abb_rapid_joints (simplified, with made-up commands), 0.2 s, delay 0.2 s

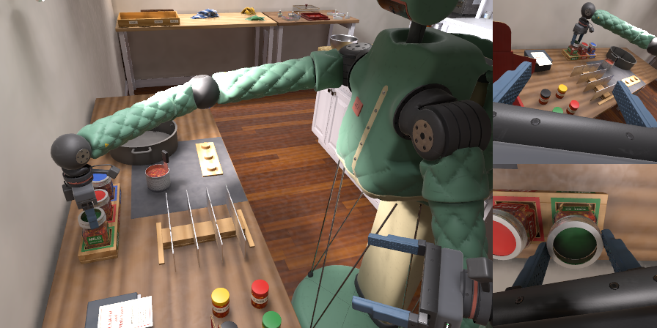R joints 80 8 -80 60 -103 92 -149, 955 83 127, 0 0 -100, -33 94 0, 69. L joints -5 29 65 136 -75 89 -15, 415 547 358, 79 -59 -18, -57 -81 14, 110. Torso joints 717. Base. Camera 671 856 784, -16 -82 -56, -98 17 2
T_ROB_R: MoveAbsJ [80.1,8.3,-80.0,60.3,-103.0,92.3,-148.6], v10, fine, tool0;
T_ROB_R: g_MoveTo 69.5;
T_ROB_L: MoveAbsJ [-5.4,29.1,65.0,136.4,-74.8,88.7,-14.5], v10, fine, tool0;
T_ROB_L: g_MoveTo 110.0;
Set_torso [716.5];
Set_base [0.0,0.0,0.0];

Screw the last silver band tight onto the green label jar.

T_ROB_R: MoveAbsJ [79.1,8.2,-79.3,60.0,-104.2,92.2,-148.9], v30, fine, tool0;
T_ROB_R: g_MoveTo 55.3;
